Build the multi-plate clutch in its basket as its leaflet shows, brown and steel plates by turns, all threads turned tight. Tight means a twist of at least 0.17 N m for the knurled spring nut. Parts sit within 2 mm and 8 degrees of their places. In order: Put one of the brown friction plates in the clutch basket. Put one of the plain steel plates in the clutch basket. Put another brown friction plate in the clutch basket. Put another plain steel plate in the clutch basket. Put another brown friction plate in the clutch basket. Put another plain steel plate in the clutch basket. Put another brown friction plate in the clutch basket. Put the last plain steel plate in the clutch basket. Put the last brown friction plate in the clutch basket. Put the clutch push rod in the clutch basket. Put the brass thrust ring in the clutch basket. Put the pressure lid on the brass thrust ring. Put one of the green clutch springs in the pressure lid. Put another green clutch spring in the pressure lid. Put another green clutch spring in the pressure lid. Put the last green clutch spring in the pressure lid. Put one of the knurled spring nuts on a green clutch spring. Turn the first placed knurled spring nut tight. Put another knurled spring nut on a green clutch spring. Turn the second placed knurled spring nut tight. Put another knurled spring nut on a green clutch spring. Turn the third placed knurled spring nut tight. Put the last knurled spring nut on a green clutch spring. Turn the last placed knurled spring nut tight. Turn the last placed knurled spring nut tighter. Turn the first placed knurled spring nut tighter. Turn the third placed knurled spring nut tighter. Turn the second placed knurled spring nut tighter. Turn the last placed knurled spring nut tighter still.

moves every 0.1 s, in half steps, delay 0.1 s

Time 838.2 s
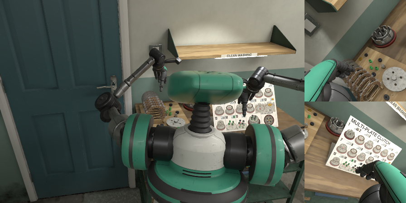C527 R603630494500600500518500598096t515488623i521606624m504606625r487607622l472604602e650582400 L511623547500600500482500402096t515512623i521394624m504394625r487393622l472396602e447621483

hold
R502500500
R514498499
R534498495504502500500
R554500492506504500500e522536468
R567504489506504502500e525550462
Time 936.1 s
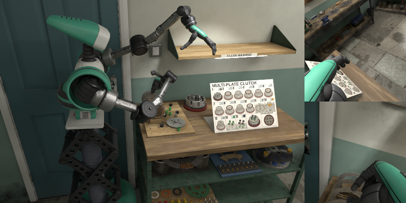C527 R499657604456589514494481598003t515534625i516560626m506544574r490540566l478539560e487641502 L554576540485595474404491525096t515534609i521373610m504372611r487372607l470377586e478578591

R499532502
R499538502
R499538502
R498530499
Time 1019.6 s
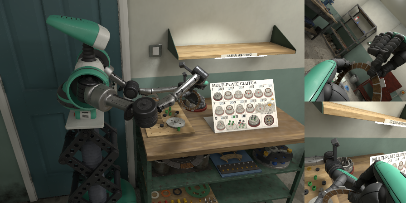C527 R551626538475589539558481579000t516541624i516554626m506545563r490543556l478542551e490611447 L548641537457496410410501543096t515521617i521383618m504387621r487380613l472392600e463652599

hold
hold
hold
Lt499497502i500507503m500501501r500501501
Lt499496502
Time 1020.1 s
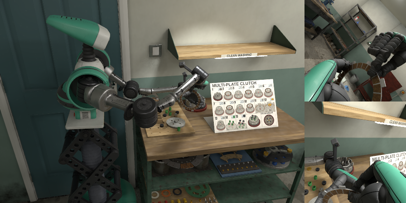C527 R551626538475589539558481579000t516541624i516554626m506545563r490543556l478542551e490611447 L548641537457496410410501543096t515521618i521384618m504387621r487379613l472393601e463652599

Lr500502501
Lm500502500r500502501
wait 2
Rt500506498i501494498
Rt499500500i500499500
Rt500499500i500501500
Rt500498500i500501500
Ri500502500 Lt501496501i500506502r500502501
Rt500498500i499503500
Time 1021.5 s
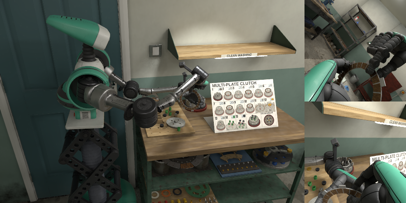C527 R551626538475589539558481579003t515534624i515560626m506543567r490541559l478541553e490611447 L548641537457496410410501543096t516520618i521384618m504388622r487382615l472393601e463652599

Rl500500503
Rm500500502r500500502l500500502 Lt499498501m500502501r500502501
Rm500500502r500500502
Rm500500502r500500502
Rr500500502l501500501
Lt499497501i500504502r501502501
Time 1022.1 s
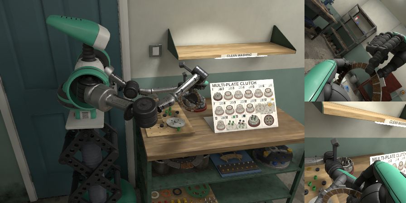C527 R551626538475589539558481579004t515533624i515561626m506543574r490540565l479539559e490611447 L548641537457496410410501543096t515521618i521384618m504389622r487382615l472393601e463652599

hold
R500494500
R501482502
R499466502 Lr500503502
R496452499500498500500
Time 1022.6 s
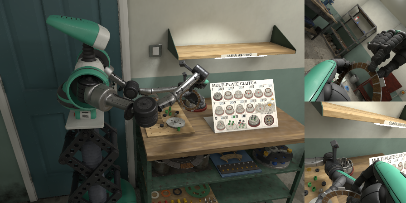C527 R551624538475589539558481580004t515533624i515561626m506543574r490540566l479540559e490611447 L548641537457496410410501543096t515521618i521384618m504389622r488382615l472393601e463652599

R479454486500492500500 L502500507
R453468466500482500500 L508502517r500505502
R428486447500474500500 L516504531
R412498434500470500500e458506441 L526506549
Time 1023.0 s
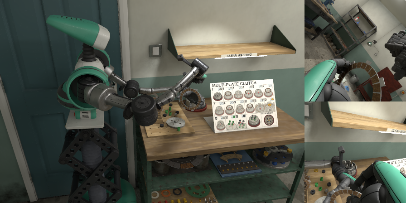C527 R546616535473589537553481583004t515533624i515561626m506543574r490540566l479540559e489608446 L549641539457496410410501543096t515521618i521384618m504389622r487383616l472393601e464652599

R406508436500468500500e454506442 L530512556506498502500
R408514450501466502500e459510453 L527520551513496504500
R419526484501466502500e474512474 L519530534530494504500
R435546525499470502500 L506546514548490507500
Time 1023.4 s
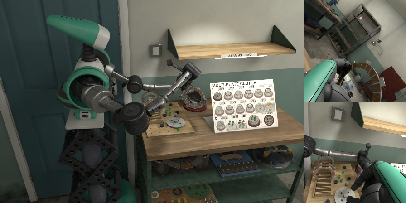C527 R526618522466589530531480593004t515533624i515561626m506543574r490540566l479540559e480610434 L555645550459501409409497541096t515521618i521384618m504389622r487383616l472393601e468645603

R448560560499472502500 L499550498559486510500
R454568583499472502500 L495558488565486512500
R458570590500474500500 L494558484568486511500
R458570592500474500500 L495558482570486511500
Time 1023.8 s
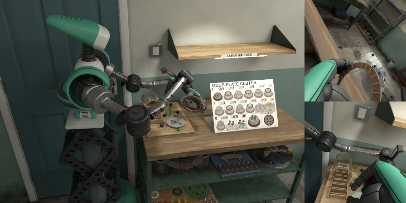C527 R515631535459589522511481598004t515533624i515561626m506543574r490540566l479540559e482615438 L555657549465537414407474527096t515521618i521384618m504389622r487383616l472393601e466646610

R460564582500476500500e531528559 L498552491568484509500
R466554571500480500500e527522553 L506538510568482502500t498497501r502504502
R477538552502488499500e516516538 L516522540568480496500
R488522528502494501500 L530504571566480487500
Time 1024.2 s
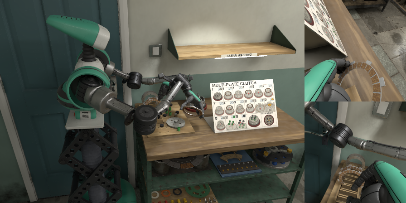C527 R508642550456589515497482598004t515533624i515561626m506543574r490540566l479540559e489621450 L555668549471569434407463503096t515521618i521384618m504389622r487383616l472393601e468642613

R495506509500498500500 L539492592565478483500
R498502501 L541490599566478481500
L544490597566478481500
L542490595563480482500
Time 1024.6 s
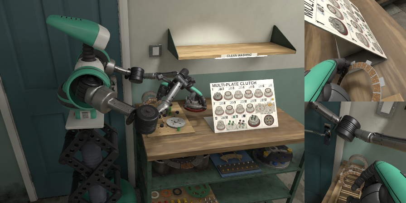C527 R506645554456589514493481598004t515533624i515561626m506543574r490540566l479540559e490623453 L565669571490596475406483470096t515521618i521384618m504389622r488383616l472393601e471634616

L536492581554484484500
L525496559541488488500
L513500535524492494500e507484496
L506498514
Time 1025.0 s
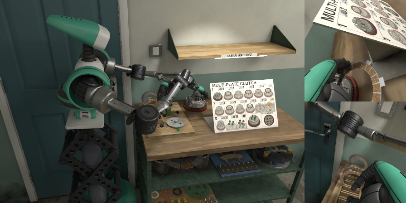C527 R506645554456589514494481598004t515533624i515561626m506543574r490540566l479540559e490623453 L571668586500600507409503458096t515521618i521384618m504389622r488383616l472393601e474629615

hold
hold
hold
Le497512495
Le494530484
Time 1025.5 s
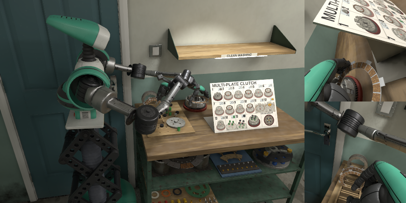C527 R506645554456589514494481598004t515533624i515561626m506543574r490540566l479540559e490623453 L572667588501599511410506457096t515521618i521384618m504389622r488383616l472393601e475627615

Le490540475
Le490542468
Lt499497501r500505502e489540464
Le490538460
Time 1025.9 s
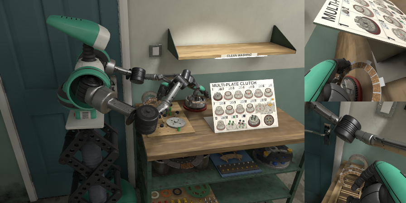C527 R506645554456589514494481598004t515533624i515561626m506543574r490540566l479540559e490623453 L572667588501599511410506457096t515521618i521384618m504389622r488383616l472393601e473634610

Le489532457
Le490530456
Le491526452
Le491520458
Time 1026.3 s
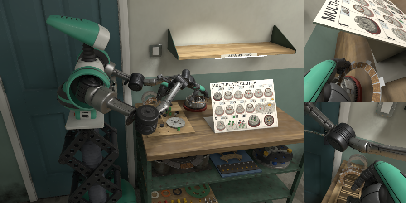C527 R506645554456589514494481598004t515533624i515561626m506543574r490540566l479540559e490623453 L572667588501599511410506457096t515521618i521384618m504389622r487383616l472393601e471641601

hold
hold
hold
L500500515
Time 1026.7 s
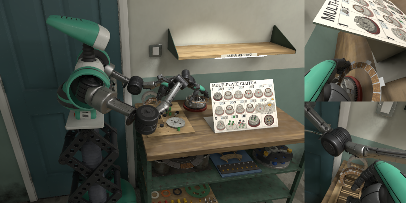C527 R506645553456589514494481598004t515533624i515561626m506543574r490540566l479540559e490623453 L572668588501599511410506457096t515521618i521384618m504389622r487383616l472393601e470644596

L502500530e500496529
L503500555e499496541
L504498574e498492551
L505498587e497490557
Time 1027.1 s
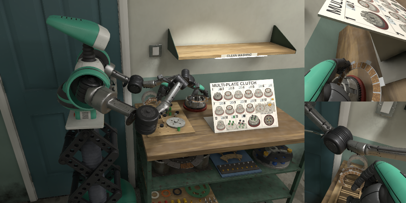C527 R506645553456589514494481598004t515533624i515561626m506543574r490540566l479540559e490623453 L572668592501599511410506457096t515521618i521384618m504389622r487383616l472393601e470643601

L506500591e496488551
L508502591e495490542
L508500590
L506504585
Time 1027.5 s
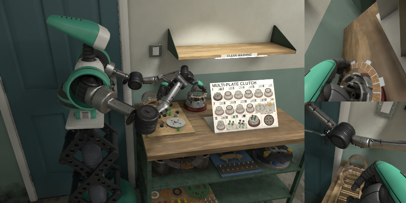C527 R506645554456589514494481598004t515533624i515561626m506543574r490540566l479540559e490623453 L574668613501599511410506457096t515521618i521384618m504389622r487383616l472393601e469641611

L504508574
L503522551
L502534530502500499500
L501542511
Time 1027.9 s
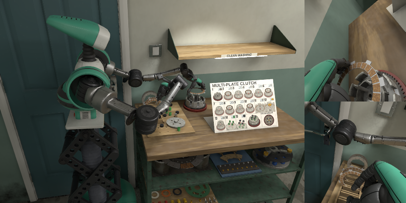C527 R506645554456589514494481598004t515533624i515561626m506543574r490540566l479540559e490623453 L575669627501599511410505457096t515521618i521384618m504389622r487383616l472393601e469639616

L499542502
L499534498
L500522500
L500510500
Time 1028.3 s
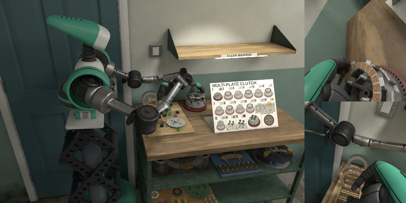C527 R506645554456589514494481598004t515533624i515561626m506543574r490540566l479540559e490623453 L575679629501599512410506457096t515521618i521384618m504389622r487383616l472393601e468641616

hold
hold
hold
L501500498501500502500
L501502498503500503500
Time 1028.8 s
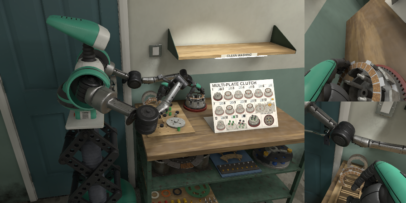C527 R506645554456589514494481598004t515533624i515561626m506543574r490540566l479540559e490623453 L575680629501599512410507457096t515521618i521384618m504389622r487383616l472393601e467642616

L501502496505500504500
L501504498505500504500
hold
hold
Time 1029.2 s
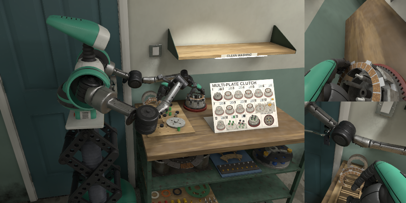C527 R506645554456589514494481598004t515533624i515561626m506543574r490540566l479540559e490623453 L576681629499599515410505457096t515521618i521384618m504389622r487383616l472393601e469640614

L502502501t500498501i500503501r501503501
L502504501t500499500i500501500m500501500r500501500
L502504501500500500500t500501500i500499500m500499500r500499500
L500504500t499501500i500498499m500498499r500499499l500498499
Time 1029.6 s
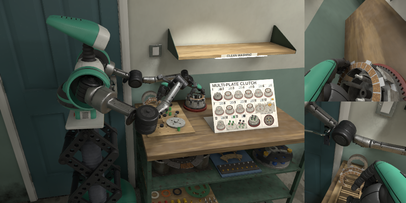C527 R506645554456589514494481598004t515533624i515561626m506543574r490540566l479540559e490623453 L576681629498599515410505457096t515521618i521384618m504389622r487383616l472393601e469640614

Lt504503499i500498499m500498499r500498499l500498498
L500504500t502502498i500498498m500497498r500498498l500497498
Lt502505497i500495496m500493495r500495496l501496497
Lt499509492i500493494m500489492r500493494l499486488
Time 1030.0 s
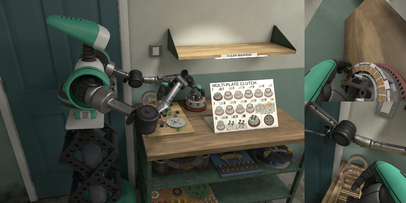C527 R506645554456589514494481598004t515533624i515561626m506543574r490540566l479540559e490623453 L576681629498599515410504457096t516525616i521381617m504386621r487380614l472393600e469640614

Lt496508492i500495496
Lt498503497m500495496r501498498
Lt500499502l499497497
hold
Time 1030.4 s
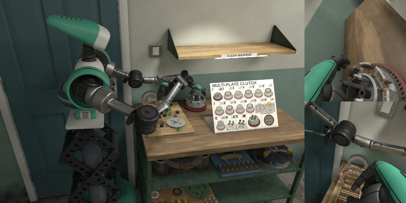C527 R506645554456589514494481598004t515533624i515561626m506543574r490540566l479540559e490623453 L576682629498599515410505457096t514533609i521375611m504375613r487374609l471379589e469640614

Rt499501500i500499499 L500498500t501501498i500498498m500497498r500498498l499498497
L500488500
L500476500
L499456498501498498500
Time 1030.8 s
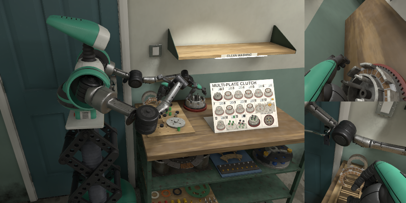C527 R506645554456589514494481598002t515534624i516560625m506543574r490540566l479540559e490623453 L576680629498599515410505457096t515534609i521373610m504372611r488372607l470379588e469640614

L499440489503498497500
L502428469508496486500
L506426448511494474500
L506428425516492463500
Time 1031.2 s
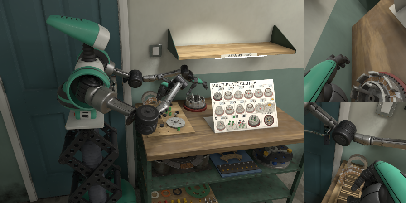C527 R506645554456589514494481598002t515534624i516560625m506543574r490540566l479540559e490623453 L577667625505598519411513455096t515534608i521373609m504372611r488372607l471379588e469640615

L508428411520490458500e492514492
L508430403521490456500e501504488
L508430405520492458500e509498474
L504430404516500473500
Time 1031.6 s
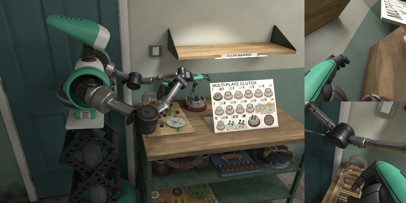C527 R506645554456589514494481598002t515534624i516560625m506543574r490540566l479540559e490623453 L579652607532589533424545454096t515534608i521373609m504372611r488372607l471379588e468643612

L497424408512506493500
L489420412509512513500
R499500502 L484418415505516526500
R499500510 L482418416503520534500e538432454
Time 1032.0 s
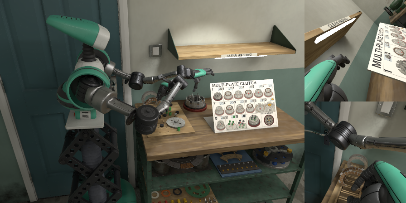C527 R506645554456589514494481598002t515534624i516560625m506543574r490540566l479540559e490623453 L578636588536585539422550462096t515534608i521373609m504372611r488372607l470379588e472639604

R496500524 L480418416502520536500e539412463
R491502554 L479418417501520535500e535396470
R485504583 L478418421497522534500e526390474
R483504605 L472412430486526529500e516396486
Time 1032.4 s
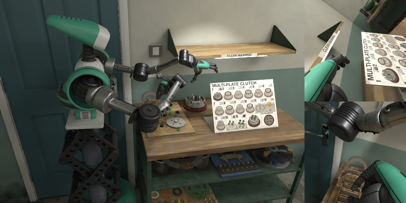C527 R505646561456589514494481598002t515534624i516560625m506543574r490540566l479540559e492623457 L573620570519591536408529475096t515534608i521373609m504372611r488372607l470379588e480622596

R481504615501500498500 L466408437474530526500e507406498
R479506619 L462408444463532523500e501416511
R479504619 L459406445457534521500e496422513
R480506617 L459408447457534521500e493420509
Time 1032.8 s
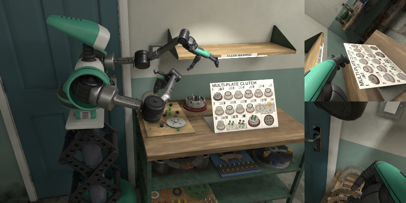C527 R502647582456589514493481598002t515534624i516560625m506543574r490540566l479540559e497623476 L567604558508598519401510490096t515534608i521373609m504372611r488372607l470379588e482601594

R481508613 L459408447457534521500
R484516603 L463412448457532519500e485424496
R486524589 L466422451460528518500e480426497
R488532572e486490567 L476442468472520513500e481442493
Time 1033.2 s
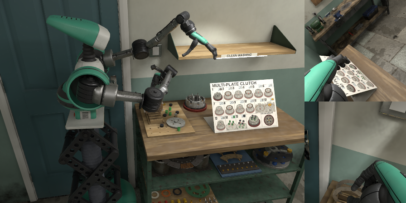C527 R498650608455589513493482598002t515534624i516560625m506543574r490540566l479540559e496622498 L557583544492599486402494517096t515534608i521373609m504372611r488372607l470379588e480585594

R488536557e487484553 L487466480481512509500e486466490
R495530540e490486537 L496484491
R497520524e493492525
R499512510
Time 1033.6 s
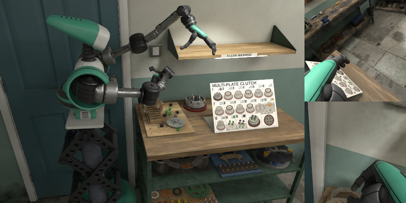C527 R496655618456589514493481598002t515534624i516560625m506543574r490540566l479540559e493619510 L554576540485596475404491526096t515534608i521373609m504372611r488372607l470379588e477576592

hold
hold
hold
hold
R499512502
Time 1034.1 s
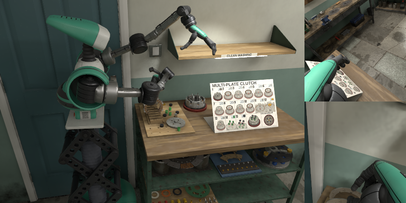C527 R496657619456589514494481598002t515534624i516560625m506543574r490540566l479540559e493619511 L554576540485596475404491525096t515534608i521373609m504372611r488372607l470378588e477577592

R499524504
R497534503500498500500
R498536501
R498532499
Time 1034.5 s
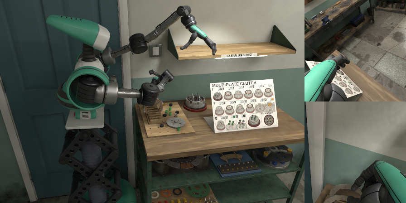C527 R496662620456589514493481598002t515534624i516560625m506543574r490540566l479540559e492622512 L554576540485596475404491525096t515534608i521373609m504372611r488372607l470378587e477577592

R500524500
R500512500
hold
L498498499
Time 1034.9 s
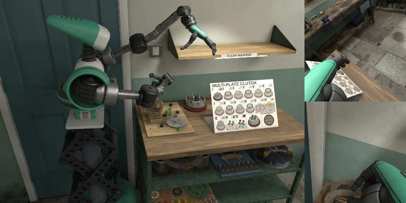C527 R496667620456589514493481598002t515534624i516560625m506543574r490540566l479540559e491624513 L554576540485596475404491525096t515534608i521373609m504372611r488372607l470378587e477577592

hold
Rt500503500i500499500
Rt500505500i500497501
Rt500505500
Rt500505500i500495500
Rt500505500i501493499
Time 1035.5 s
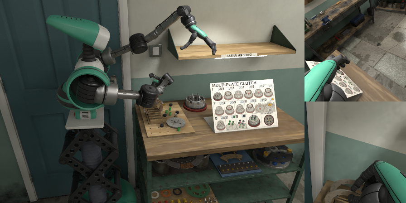C527 R496667620456589514493481598000t515538625i516558626m506543574r490540566l479540559e491624513 L554576540485596475404491525096t515534608i521373609m504372611r488372607l470378587e477577592

Rt501504499
Rt501507497i501492497m500500498r500500498l500500499
Rt501512495i502488495m500500497r500500497l500500497
Rm500500497
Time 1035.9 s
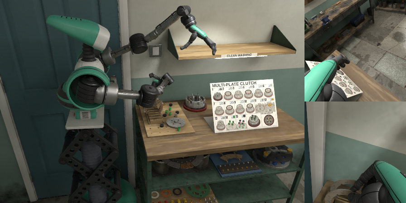C527 R496667620456589514493481598000t515540625i516554626m506543573r490540565l479540559e491624513 L554576540485596475404491525096t515534608i521373609m504372611r488372607l470378587e477577592

Rt501512496i502488496m500500497r500500497l501500498 Lt500499501m500501500r500501501l500500499
R500490500m500500497r500500497l501501498 Li500502501m500502501
R498478499m500500497l500500498 Li500501501m500501501
R494464498m500500497r500500497l500500498 Lt500499501i500501501
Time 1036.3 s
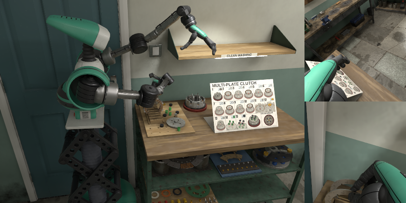C527 R496666620456589514493481598000t515541624i516553626m506543569r490540561l479540555e491624513 L554576540485596475404491525096t515533609i521373610m504373611r488373608l471379588e477577592

R484456498500502500500e514474485 Lt500500501
R462456494m500500497r500501497l500501498
R437466489 Lt500501500i500499500
R413478484
